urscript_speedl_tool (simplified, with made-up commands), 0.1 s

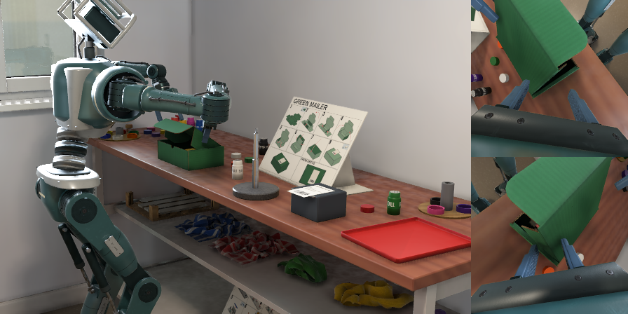R -111 452 2364, -23 85 46, -5 -49 87, 45. L -253 432 2555, 30 90 -30, -90 37 22, 77. Base. Camera 577, 0 22 98, 100 -1 0

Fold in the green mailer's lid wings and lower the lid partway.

right: speedl(in_tool([0.000, 0.000, 0.000, 0.00, 0.00, 0.00]), a=5)
right: rq_move(151)
left: speedl(in_tool([0.024, 0.025, -0.079, -0.49, -0.27, -0.99]), a=5)
left: rq_move(0)
set_base([0.000, 0.000, 0.00])
